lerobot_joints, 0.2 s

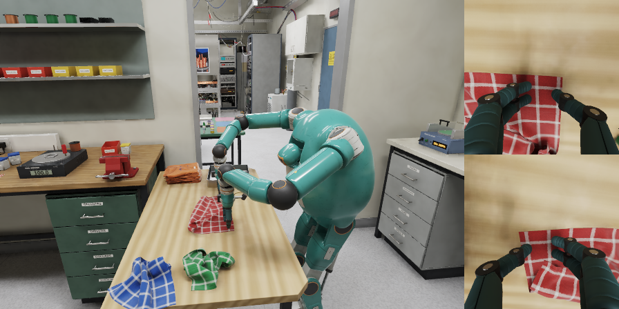R joints 82 49 -85 96 84 -71 -34, 460 -135 29, 0 3 -100, -16 99 3, 30, tips 0 -24 145, 12 23 146, -12 23 146. L joints 67 44 -63 97 -108 87 153, 448 121 27, -1 -4 -100, 3 100 -4, 31, tips 0 24 146, 12 -24 147, -12 -24 147. Torso joints 482. Base. Camera 526 1110 668, -10 -94 -32, -99 11 -2
{"right_j1.pos": 82.0, "right_j2.pos": 48.8, "right_j3.pos": -84.8, "right_j4.pos": 95.7, "right_j5.pos": 84.2, "right_j6.pos": -71.1, "right_j7.pos": -34.4, "right_grip.pos": 24, "right_thumb_x.pos": 0.0, "right_thumb_y.pos": -24.1, "right_thumb_z.pos": 145.1, "right_index_x.pos": 11.5, "right_index_y.pos": 23.3, "right_index_z.pos": 146.5, "right_middle_x.pos": -11.5, "right_middle_y.pos": 22.9, "right_middle_z.pos": 146.3, "left_j1.pos": 66.7, "left_j2.pos": 43.6, "left_j3.pos": -63.3, "left_j4.pos": 97.3, "left_j5.pos": -108.0, "left_j6.pos": 86.6, "left_j7.pos": 152.6, "left_grip.pos": 25, "left_thumb_x.pos": 0.0, "left_thumb_y.pos": 24.4, "left_thumb_z.pos": 145.8, "left_index_x.pos": 11.5, "left_index_y.pos": -23.7, "left_index_z.pos": 146.6, "left_middle_x.pos": -11.5, "left_middle_y.pos": -23.5, "left_middle_z.pos": 146.6, "t1.pos": 481.8, "forward.pos": 0.0, "left.pos": 0.0, "turn_left.pos": 0.0}

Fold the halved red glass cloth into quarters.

{"right_j1.pos": 81.2, "right_j2.pos": 48.2, "right_j3.pos": -85.1, "right_j4.pos": 95.0, "right_j5.pos": 83.4, "right_j6.pos": -70.4, "right_j7.pos": -34.4, "right_grip.pos": 24, "right_thumb_x.pos": 0.0, "right_thumb_y.pos": -24.5, "right_thumb_z.pos": 145.1, "right_index_x.pos": 11.5, "right_index_y.pos": 23.4, "right_index_z.pos": 146.4, "right_middle_x.pos": -11.5, "right_middle_y.pos": 22.6, "right_middle_z.pos": 146.2, "left_j1.pos": 66.1, "left_j2.pos": 43.2, "left_j3.pos": -63.7, "left_j4.pos": 96.7, "left_j5.pos": -108.7, "left_j6.pos": 85.9, "left_j7.pos": 152.3, "left_grip.pos": 25, "left_thumb_x.pos": 0.0, "left_thumb_y.pos": 24.8, "left_thumb_z.pos": 145.8, "left_index_x.pos": 11.5, "left_index_y.pos": -23.9, "left_index_z.pos": 146.6, "left_middle_x.pos": -11.5, "left_middle_y.pos": -23.9, "left_middle_z.pos": 146.6, "t1.pos": 481.8, "forward.pos": 0.0, "left.pos": 0.0, "turn_left.pos": 0.0}
